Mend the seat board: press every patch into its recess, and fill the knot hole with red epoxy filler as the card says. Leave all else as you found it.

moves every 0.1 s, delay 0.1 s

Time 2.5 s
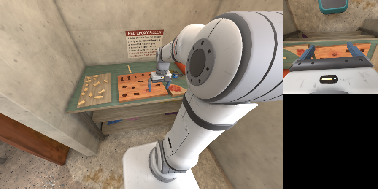C547 R527608364500600500402500480110e528514278

hold
B500500503
B502500509
B503500520
B505500533
B507500546
R499500500 B508501558
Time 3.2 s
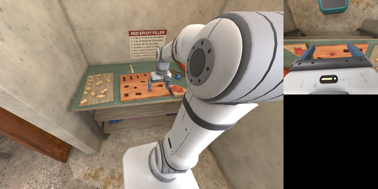C547 R527608364500600501402500480110e528514278

B509501571
B511502582
R498500501 B513502590
B513502598
B514503607
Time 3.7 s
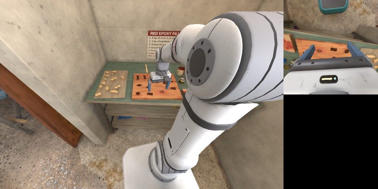C547 R526608364500600500402500480110e528514277

B514504610
R499500500500499500500 B514504613
B514506616
B516508614
B512505607
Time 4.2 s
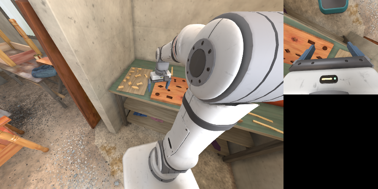C547 R526608364500600501402500479110e529514277

B511506603
B515513584
R494503504 B513510572
B512508569
B514513556
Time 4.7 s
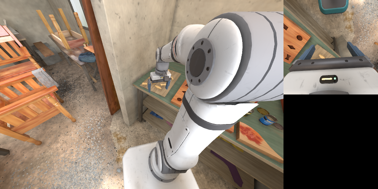C547 R526608364500600501402500479110e527514278

B510509545
R506499498 B507509544
B506512533
B503512528
R502499499500501500500 B501511522
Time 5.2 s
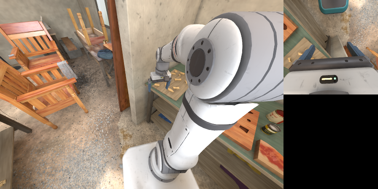C547 R527608364501600500402501479110e529513277

R502499498 B500512511
R499501501 B504513499
B512512485
B521512464
R500501502 B529510441
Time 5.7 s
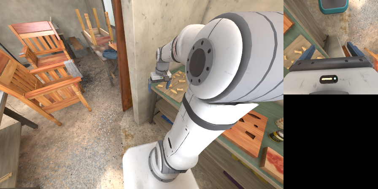C547 R527608364500600501402501480110e528514277

B536508420
R501500500 B542505404
R501500501 B546503392
R501500501500501500500 B548501383
B548498379
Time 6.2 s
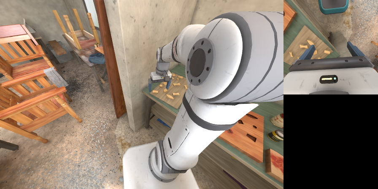C547 R527608364501600500402501480110e528514275

B546496381
B540495389
B535492407
B528489432
B518489454
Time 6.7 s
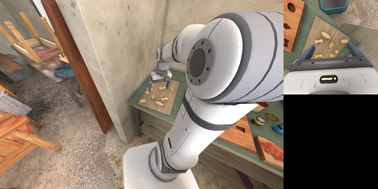C547 R527608364500600500402501481110e528514276

R499499497500499500500 B509486480
R499499499
R499499499
hold
hold
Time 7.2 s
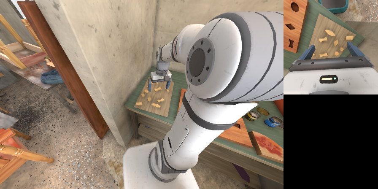C547 R527608364500600500402500480110e528514278

hold
hold
R495505505500500500493 B500500500
R490511511500500500477
R483520520
R478525525500501500465
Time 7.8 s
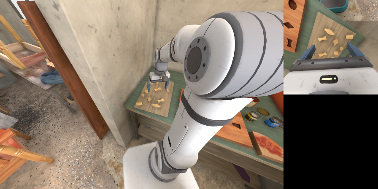C547 R525610366501600500402501480103e528514281

R475529529
R473531532500500501467
R473532531500500501500
R474532530500501500480
R476532528
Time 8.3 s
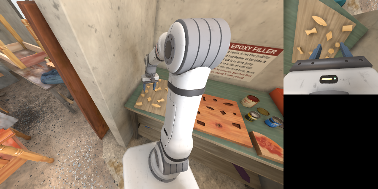C547 R512625381500600499402500481058e523519303

R479531525
R485524518
R490515511
R495507504501500501500
hold
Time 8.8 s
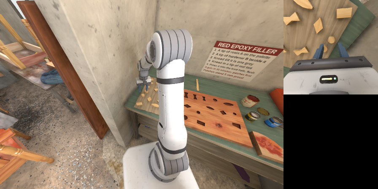C547 R503639392501600499402500481047e517526319

hold
hold
R501506499500504500500
R501512497500509500500
R501518496500512500500
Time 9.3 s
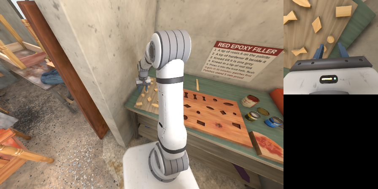C547 R502640393500600500401500483047e517527320

R500521495500512500500
R500518497500508500500
R500513499500503500471
R500507500
hold
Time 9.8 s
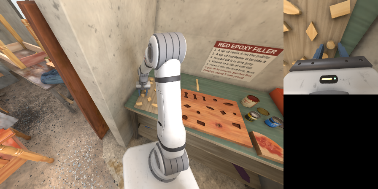C547 R502650391500600500400500499047e516529324

hold
hold
hold
R500498500
R500490500
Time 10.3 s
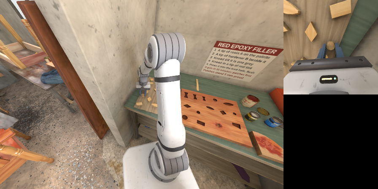C547 R502650391500600500400500499029e516529324

R503481500
R514473498500502500500
R529472497500504500500
R547482496500507500500
R560494495500509499500
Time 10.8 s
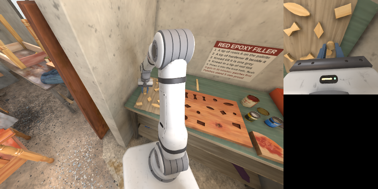C547 R508640391500600500400500502029e520525318

R566500494499510499500
R567500493499511499500
R567500493500511500500
R567501494500510499500
R568501494500510499500
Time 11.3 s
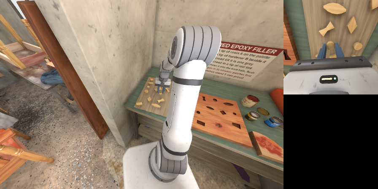C547 R542639387499600500402499520029e533523314

R568501494500510499500
R568501494500510499500
R567501494500510499500
R567501495500511499500
R568501494500511499500
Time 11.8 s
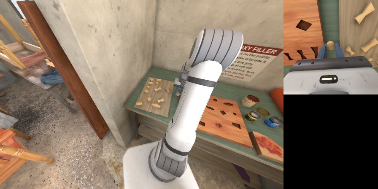C547 R578639383499600500408500538029e547526315

R568501494500510499500
R568500495500510500500
R567501495500510500500
R567501494500511499500
R567501494500511499500
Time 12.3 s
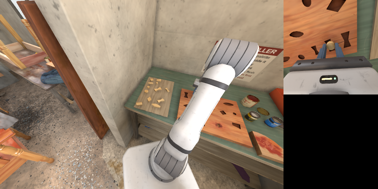C547 R613639380499600500417499555029e564533318

R567501494500510499500
R561504495500508499500
R552506496500507499500
R536509497
R521511498500502500500
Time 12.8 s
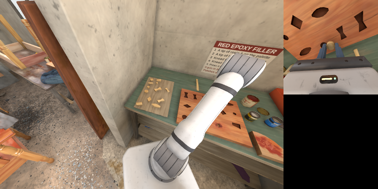C547 R646640376500600500427500568029e582545320

R509507500
hold
R500500500
hold
hold
R499500497500501500500
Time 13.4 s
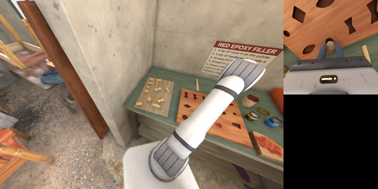C547 R652643376500600500428500570029e586549321

R498500494
R499500494500501500500
hold
hold
hold
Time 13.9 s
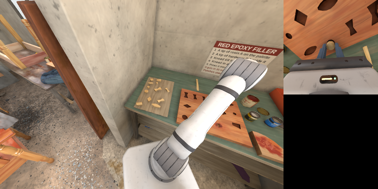C547 R652644374500600500429500571029e586548320

hold
R499501501
R499503501
R500504500
R500505500
R500505500
R500504500
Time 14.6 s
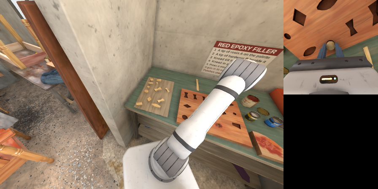C547 R651645374500600500429500571029e586549321

R500503500
R500503500
R500504500
R500504500
R499505500
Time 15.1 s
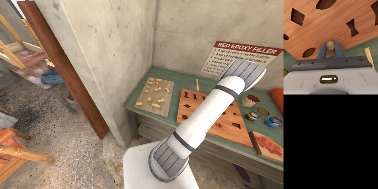C547 R652647374500600500429500571029e587549321

R499504500
R499504500
R499505500500500500500
R499507500
R500500500
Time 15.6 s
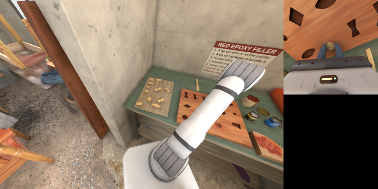C547 R652649374501600500429500571029e587550321

hold
hold
hold
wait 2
R500500500500500500510
R500500500500500500506
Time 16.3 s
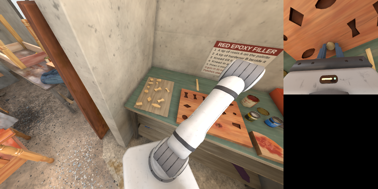C547 R652648374500600500429500571029e587550321

hold
hold
R500497500
R500489500
R494482503500499500500
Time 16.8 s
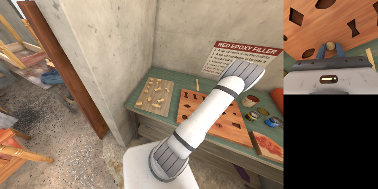C547 R651648374500600500429500571035e587550321

R481480509500497500500
R467484516500495500500
R454491523500493500500
R447498526500492500500
R444501528500491500500
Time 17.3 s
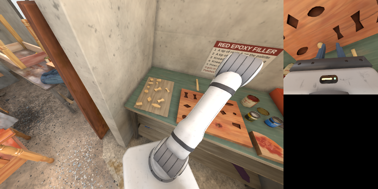C547 R639640381500600500425500566035e578543322

R444500528500491500500
R444500528500491501500
R444500527500491501500
R444500527500491501500
R444500528500491500500
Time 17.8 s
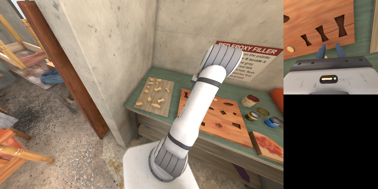C547 R609641396500600500415500552035e564539327

R445500528500491500500
R445501528500491501503
R445500528500491501500
R444500528500491500500
R444501527500491500500
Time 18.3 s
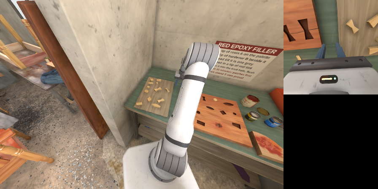C547 R580641411500600500407500537037e550539334

R444501527500491501500
R445500528501491501500
R447502527501492500500
R453505523500494500500
R463507518
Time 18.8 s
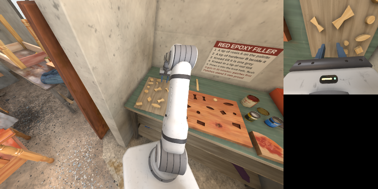C547 R550641426501600500402501522038e537544343

R475506513500498501500
R485505508
R494503503
hold
hold
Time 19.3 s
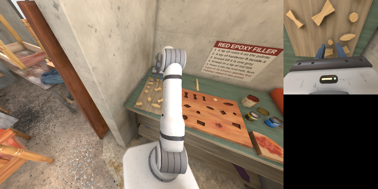C547 R538644432500600499402500518038e532549348

R500499500
hold
hold
R500501499501497500500
R500503499501493500500
R501506498500489500500
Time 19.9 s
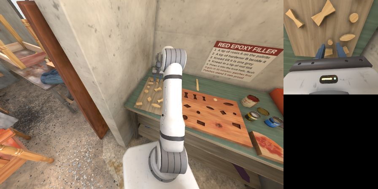C547 R538645432500600500401500515038e532549347

R501510498500487500500
R501512498500491500500
R500511499500496500472
R500507500
hold
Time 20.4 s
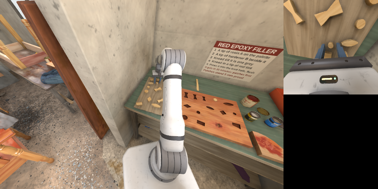C547 R538650432500600500400500500038e532550348

hold
hold
hold
R500499500
R500492500
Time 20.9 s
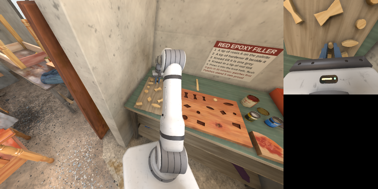C547 R538650432500600500400500500019e532550349

R501483499
R508475494500502500500
R519472487500505500500
R535479477500509500500
R547491468499513500500
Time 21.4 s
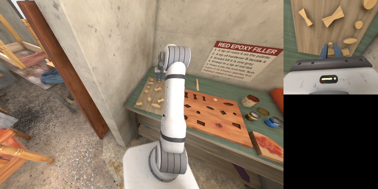C547 R544639428500600501400500505019e534545344

R554499463499514500500
R555501463500514500500
R554500463500514500500
R554499463499514499500
R554500463499514499500
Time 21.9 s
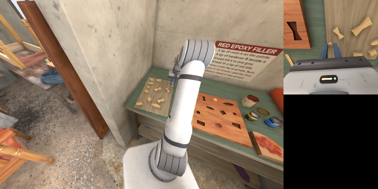C547 R572639409499600500405499531019e545536332

R554500463500514500500
R555500464500514500500
R555500463499514499500
R554500463499514499500
R554499464500514499500
